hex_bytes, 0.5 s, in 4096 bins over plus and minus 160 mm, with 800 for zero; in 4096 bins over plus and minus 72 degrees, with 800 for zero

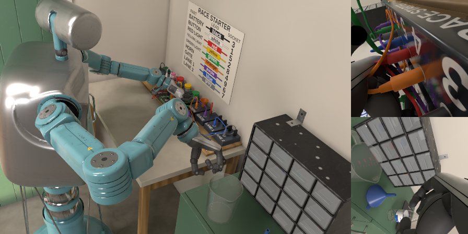R 162 698 706, 14 87 -48, 96 0 29, 12, tips 17 28 107, 17 66 108, 7 43 74. L 163 938 1521, 78 47 42, -49 4 87, 0, tips 14 -35 106, 18 -56 109, 7 -45 62. Base. Camera 994, 5 58 82, 100 -9 0

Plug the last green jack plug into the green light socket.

800800800800800800DFD8008008008008008008008008007747FD7D4800800800FFF800800800800800800800800800800800800
